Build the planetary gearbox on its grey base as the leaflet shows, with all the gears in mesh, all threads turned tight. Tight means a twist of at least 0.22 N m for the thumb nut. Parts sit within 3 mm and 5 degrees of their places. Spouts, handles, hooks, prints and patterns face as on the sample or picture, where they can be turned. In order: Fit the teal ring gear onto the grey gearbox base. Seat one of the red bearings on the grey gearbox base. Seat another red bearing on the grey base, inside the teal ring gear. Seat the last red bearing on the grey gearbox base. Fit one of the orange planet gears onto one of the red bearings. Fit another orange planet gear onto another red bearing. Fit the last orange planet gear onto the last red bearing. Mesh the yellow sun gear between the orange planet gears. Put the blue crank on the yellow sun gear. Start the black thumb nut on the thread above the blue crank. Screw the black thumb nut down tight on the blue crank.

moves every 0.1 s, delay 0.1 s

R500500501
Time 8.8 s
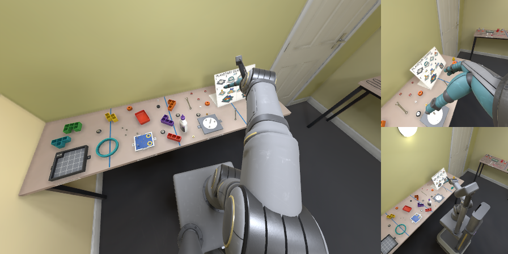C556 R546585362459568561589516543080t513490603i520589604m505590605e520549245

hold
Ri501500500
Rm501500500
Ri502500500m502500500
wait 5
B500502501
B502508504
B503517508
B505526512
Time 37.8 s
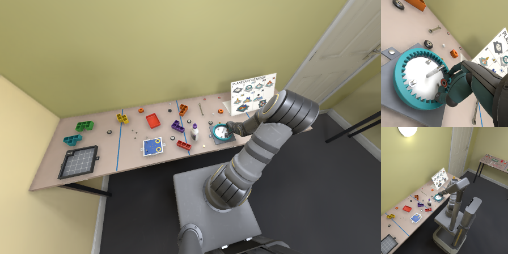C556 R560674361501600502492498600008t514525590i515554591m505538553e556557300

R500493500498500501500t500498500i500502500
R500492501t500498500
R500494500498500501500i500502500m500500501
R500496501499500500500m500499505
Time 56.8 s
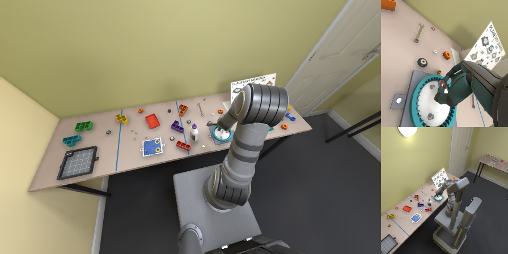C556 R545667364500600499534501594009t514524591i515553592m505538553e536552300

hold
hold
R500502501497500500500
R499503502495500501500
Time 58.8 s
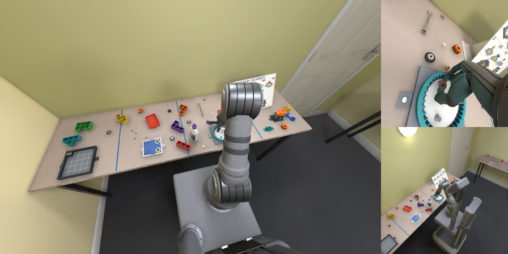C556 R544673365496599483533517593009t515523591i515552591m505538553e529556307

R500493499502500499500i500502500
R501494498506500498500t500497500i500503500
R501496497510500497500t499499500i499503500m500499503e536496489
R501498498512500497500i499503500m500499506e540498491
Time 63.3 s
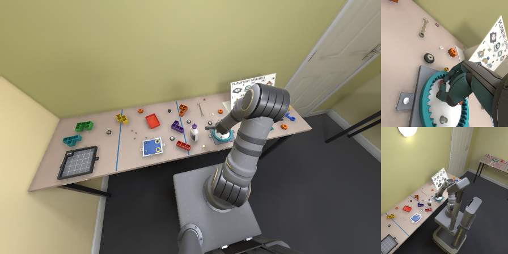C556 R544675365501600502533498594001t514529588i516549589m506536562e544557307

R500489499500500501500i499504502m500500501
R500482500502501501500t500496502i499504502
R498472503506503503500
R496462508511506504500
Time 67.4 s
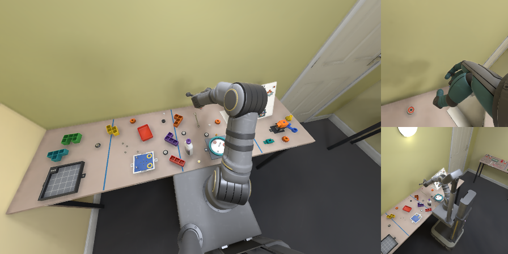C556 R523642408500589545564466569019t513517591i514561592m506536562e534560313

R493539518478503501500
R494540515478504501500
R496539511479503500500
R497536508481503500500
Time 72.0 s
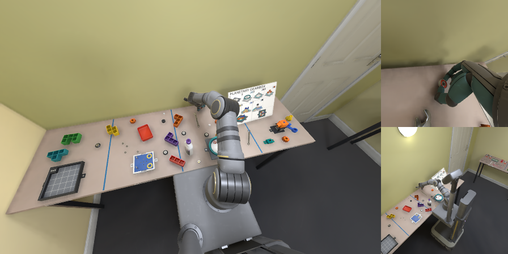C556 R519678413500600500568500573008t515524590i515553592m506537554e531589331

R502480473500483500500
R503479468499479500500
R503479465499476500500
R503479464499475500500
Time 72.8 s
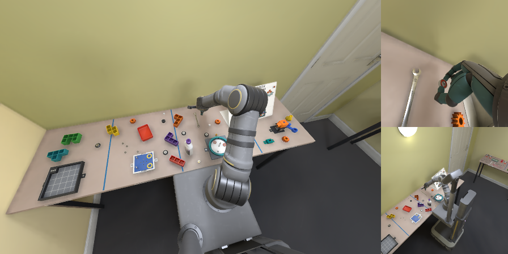C556 R520664392500600500526500597008t515524590i515553592m506538553e540562313

R506485461500475501500e509475465
R506486461499475501500e510478465
R506487461499475500500
R506488460499475500500
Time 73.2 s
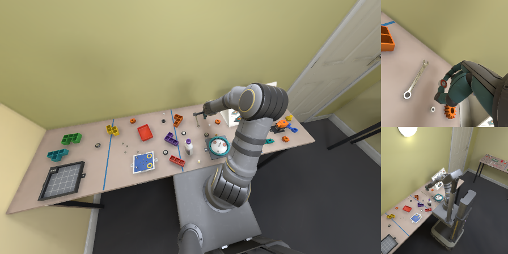C556 R522659380500600500498500600008t515524590i515553592m506538553e543554302

R507489460499474500500
R508490460499474500500
R508490460500474500500
R508491461500475500500
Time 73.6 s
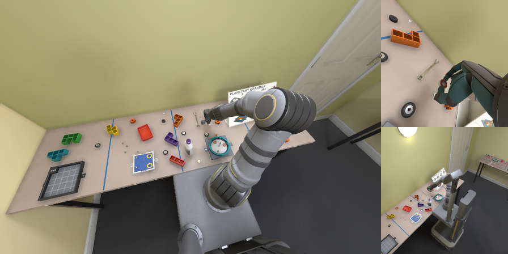C556 R524656367500600500469500595008t515524590i515553592m506538553e550550290

R508491461500475500500
R508492461500475500500
R509493461500474500500
R509494460499474501500
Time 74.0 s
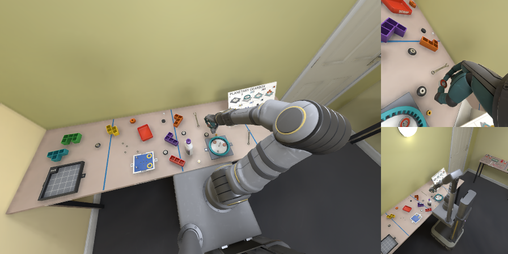C556 R526653355500600500447500585008t515524590i515553592m506538553e554550282

R509495460499474501500
R510496461499475501500
R510497461500475500500
R511499461500475500500
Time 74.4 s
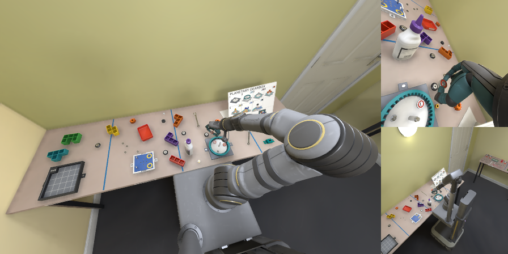C556 R529651341500600500422500563008t515524590i515553592m506538553e555549271

R511500461500474500500
R512503461499474500500
R513505463499474500500e503501491
R514511465499475500500
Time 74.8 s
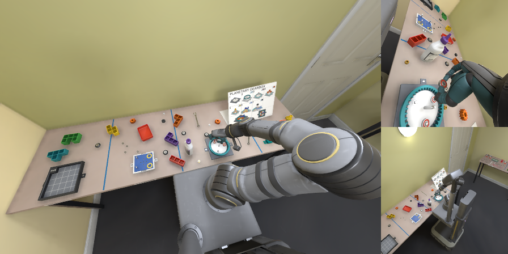C556 R533652327500600500408500538008t515524590i515553592m506538553e556549265

R514516471500475500500
R513523486500475500500
R511528501500475500500
R508529515499476500500
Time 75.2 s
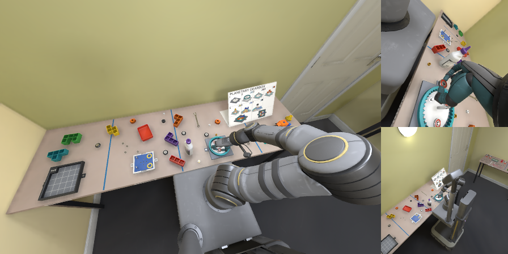C556 R537657319500600501401500511008t515524590i515553592m506538553e564553269

R505526522499477499500
R502521524499481499500
R500516521499486499500
R500510514
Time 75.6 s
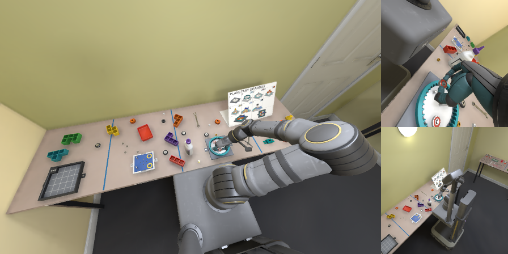C556 R539666325500600500401500486008t515524590i515553592m506538553e573562281

hold
hold
hold
hold
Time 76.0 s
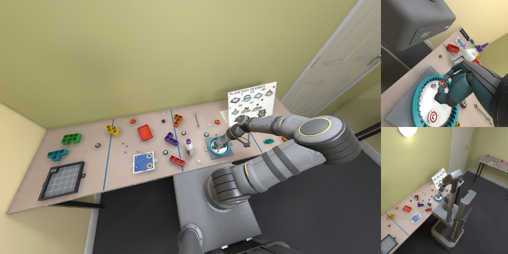C556 R539667328500600499402500482008t515524590i515553592m506538553e574563284

R500503499501500501500
R499506498501500502500
R500510497501500503500
R500511497501500503500
R500510499
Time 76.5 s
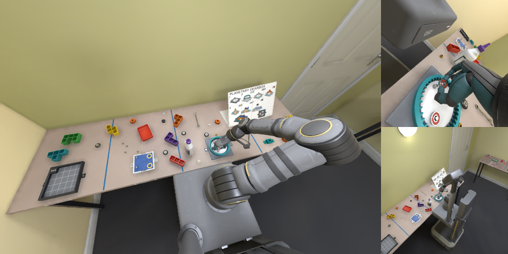C556 R539670327497600501402497482008t515524590i515553592m506538553e576565284

R500508499
R500507500
R500506500t500503499i501493497
R500505501
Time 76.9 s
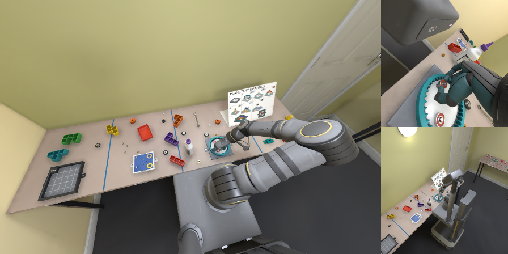C556 R539672327496600501402497481008t515524590i515553592m506538553e577567284

hold
hold
hold
Ri501495498
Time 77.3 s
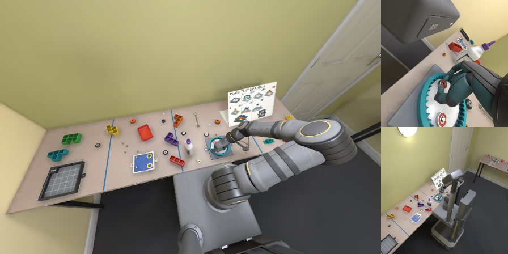C556 R539673327497600501402497482008t515524591i515552592m506538553e578568285

R500499501t500501499i500498499
R500496501t500499500i500501500
R500494501499500498500t500498500i500501500
R500493500499500497500t500497500i500502500
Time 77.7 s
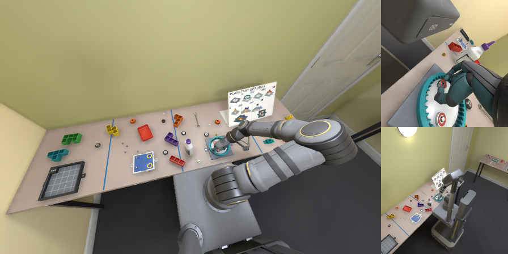C556 R539672327497600501402497482010t515523591i515554592m506538553e577567285

R500493500499500497500
R500494500t499500500i500503500m500499502
Rt500501500m500500505
Rm500500505
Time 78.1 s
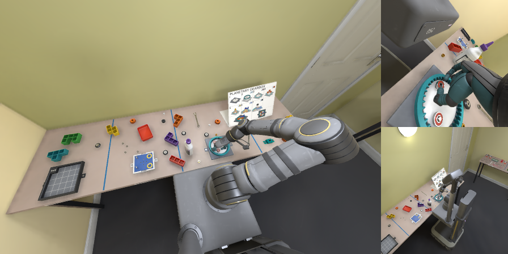C556 R539671327500600500402500482012t514521591i515556592m506537555e575565285

R500500501i499500500m500500505
Rm500500505
hold
Rt500505500i501495500
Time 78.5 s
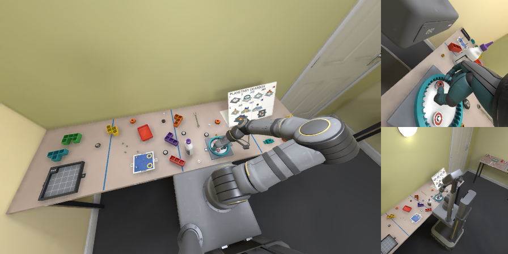C556 R539671327500600500402500482012t515522591i514557592m506537561e575565285

hold
Ri501495500
Rt500502500i500498500
hold
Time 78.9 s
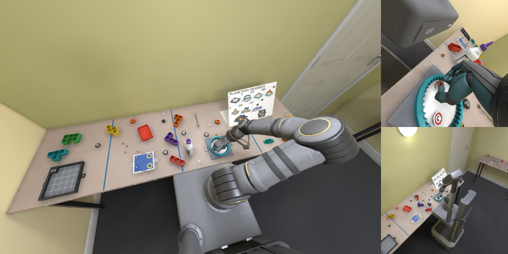C556 R539671327500600500402500482005t515527591i515551592m506537562e575565285

Rt500499499i500498499
Rt500505497i501492496m500499499
Rt500499500i500499500m500500501
Rt501506498i501495498m500500499
Rt500499502i499504502m500500501
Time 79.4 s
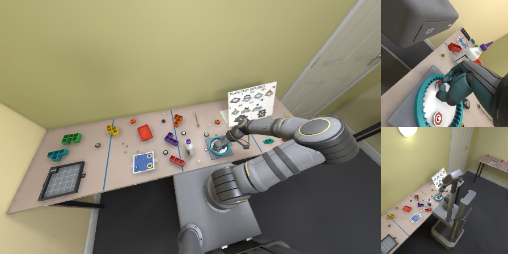C556 R539671327500600500402500482001t515529589i516547590m506537562e575565285

Rt500499501
hold
hold
hold
hold
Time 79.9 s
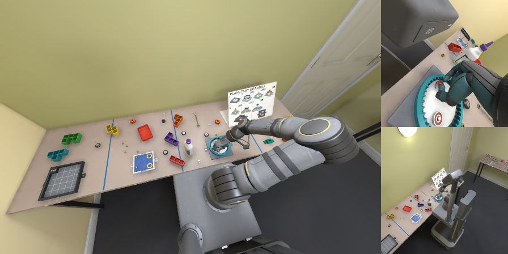C556 R539671327500600500402500482003t515528590i515551592m506537562e575565285

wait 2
R500502500500500499500
R500505500
R500507500
R500507501
R500508501
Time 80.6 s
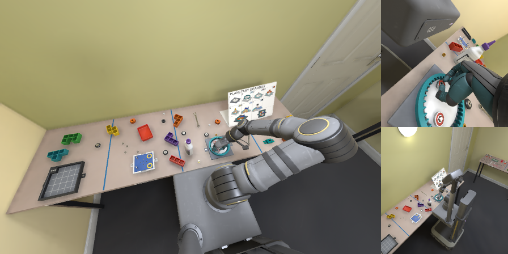C556 R539672327500600500402500481003t515528590i515550591m506537562e576566286

R500508500i500501500
R500509500
R500509500
R500509501t500499501
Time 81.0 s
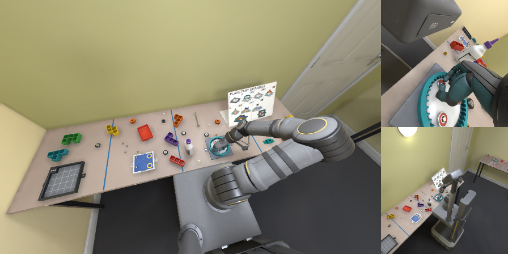C556 R539674327500600500402500482002t515528590i515550590m506537562e577567287

R500510501
Rt500499502i499502503
Rt500499501i499502502
Rm500500499
Rt500500501
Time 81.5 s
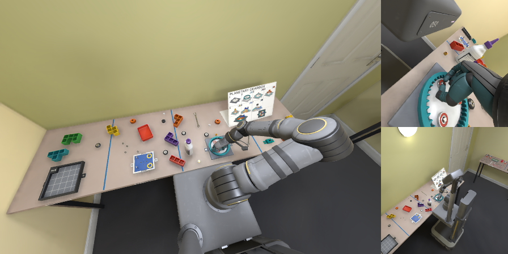C556 R538675327499600500402499481002t515528589i515550589m506537562e577568287

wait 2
R500501500t500499501
R500493501t500498501i499503502
R500487501499502499500t500497501m499500501
R499481502498505500500i500503501
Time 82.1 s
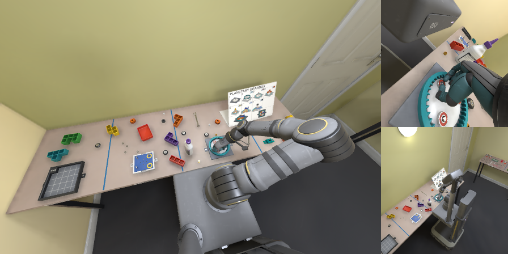C556 R539673327500600500402500482005t515527590i515552591m505537562e576566286

R498474505497511502500m500500501
R496469509496516503500
R493465515495520504500
R491464521495522505500
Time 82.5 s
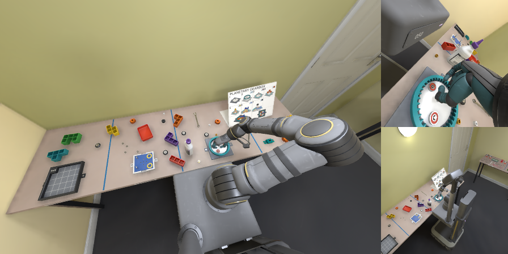C556 R538665329498600497400498494007t515526590i515554591m505537562e574563283

R488466526495524506500
R487468529496524506500
R485471531496524507500
R484473533497524507500
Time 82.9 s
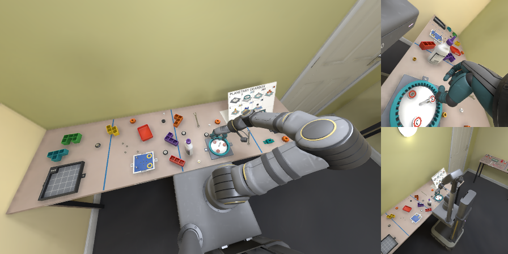C556 R533653338489599493403491524007t515526590i515554591m505537562e569558279

R483475534497524507500
R483477536498524507500
R482478536498524507500
R482480537499524508500
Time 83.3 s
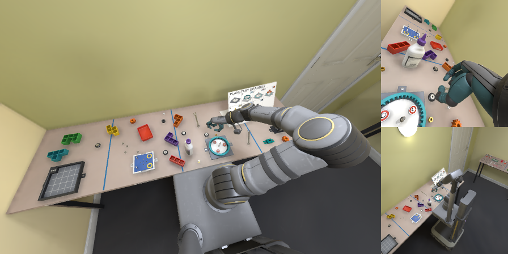C556 R527645349480598494414485549007t515526590i515554591m505537562e566556280

R482481537499524508500
R482482537500524508500
R481483537500524508500
R481485537501524507500
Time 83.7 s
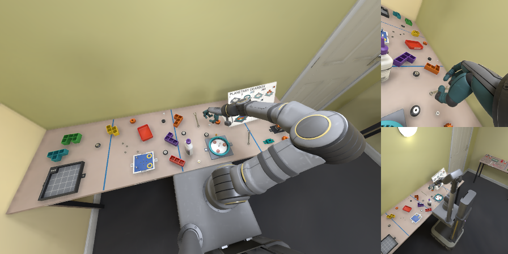C556 R521639361471596500432479570007t515526590i515554591m505537562e565556282

R480486538501524507500
R481487538502524507500
R481488536502523507500
R483489534503522507500
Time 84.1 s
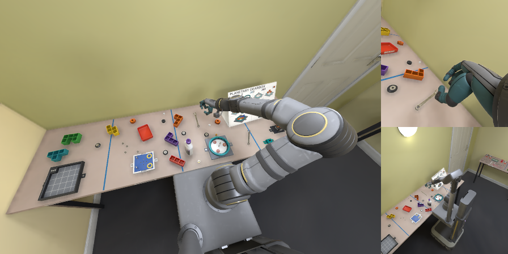C556 R515634374464593510454474585007t515526590i515554591m505537562e566557285

R486491528502518505500
R489494522502513504500
R493496513501508502500
hold
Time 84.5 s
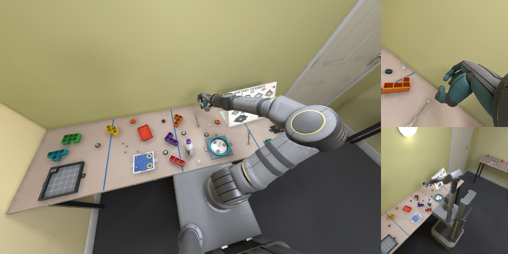C556 R511632382462591518471470591007t515526590i515554591m505537562e568560289

hold
hold
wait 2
Rt500497504i499503505
Rt500488511i497514512
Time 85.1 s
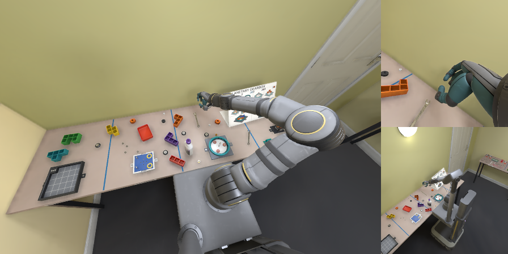C556 R511632382462591518472470591007t515526590i515554591m505537562e568560289

Rt500478514i497527513
Rt500471510i499527507
Rt499476503i500520500
Rt498486499i501509498
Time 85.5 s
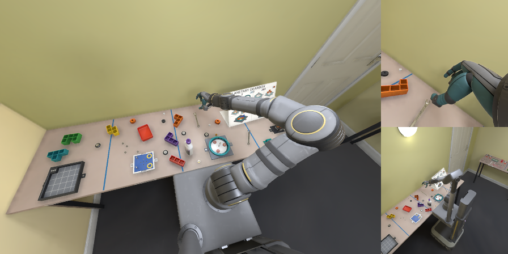C556 R511632382462591518472470591047t515500605i512583605m505537562e568560289

Rt498493498
hold
hold
hold
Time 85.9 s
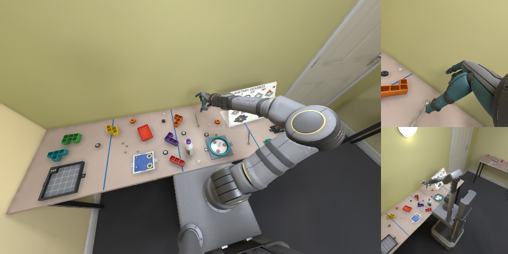C556 R511632382462591518472470591060t513490603i513589604m505537562e568560289

hold
B498500498
B490498489
R500500500 B476495474
B461492459
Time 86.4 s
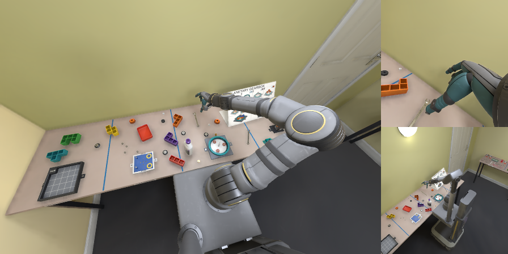C556 R511632382462591518472470591061t512489603i513589604m505537562e570560286

B449491448
B443490442
B443490440
B447491444
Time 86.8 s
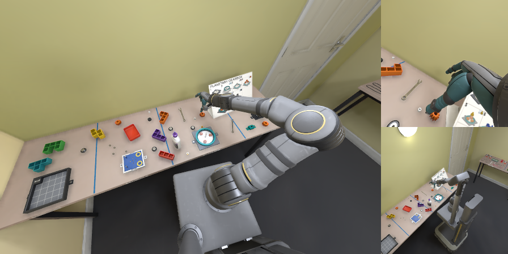C556 R511632382462591518472470591061t512489603i513589604m505537562e568560289

B456492453
B469494467
B484497483
hold
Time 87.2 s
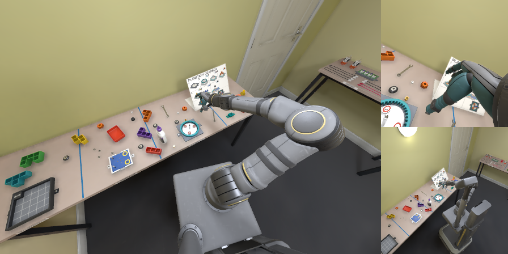C555 R510632383462591519472470591061t512489603i513589604m505537562e568560290

hold
hold
hold
hold
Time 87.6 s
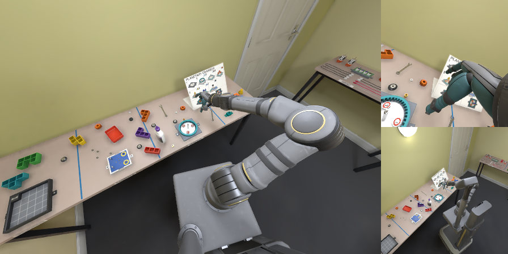C556 R511632382462591518472470591061t512489603i513589604m505537562e568560289

hold
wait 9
R500497501499503501500t500508502i500492502
R498494502498506501500t500514502i500486502
R493494506497511502500t500516501i500484501
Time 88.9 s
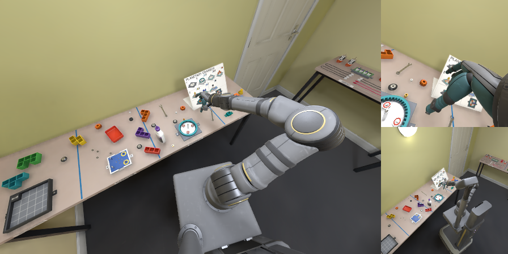C556 R511631383462591519474470592055t512493604i513584605m505537562e567559289

R487497511496516504500t500512500i500489500
R482503515495520505500t500502500i500497500
R480509516495522506500t501517498i501482498m500500498
R480513516495523506500t500507500i500495500m500500499
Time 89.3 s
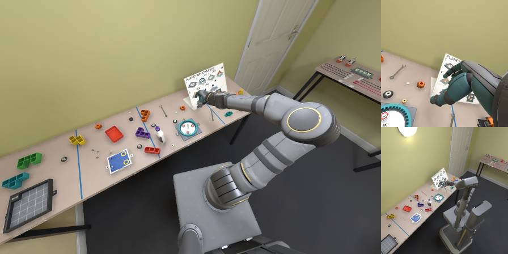C556 R507631386462590521491474596036t513506605i513571606m505537562e566560294

R481515517495524506500t501521497i501482497m500500498
R481517516496524507500t500494500i500508500m500500501
R482518516496524507500
R483520516497525507500i499512501e488524537
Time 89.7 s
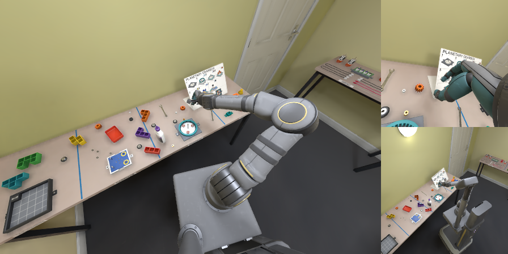C556 R500636391461588526519480596019t513517604i513562605m505537561e565567305

R483520515497524507500
R484521515498524508500
R485522514498524508500
R486523514499524508500
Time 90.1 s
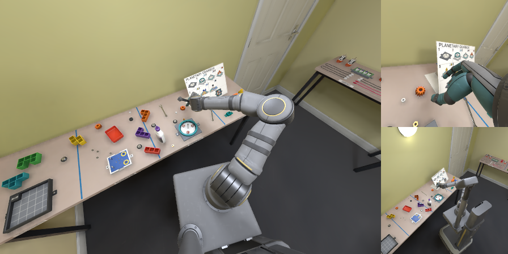C556 R496642396462586533542485589031t513509604i513570605m505537562e561573314

R487524514500524508500
R488524514500524508500e474528527
R488524513501524508500e473530525
R489525513501524508500
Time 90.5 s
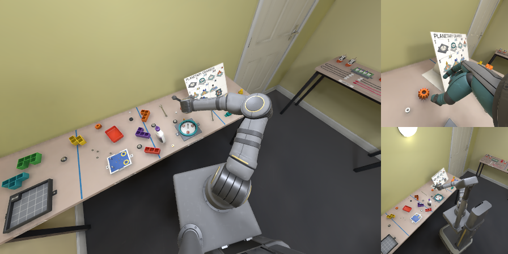C556 R491650402465583543569492572032t513509604i512570605m505537562e551583325

R490525512502524508500
R492525512502523507500
R492524511503522506500
R494520509502518505500
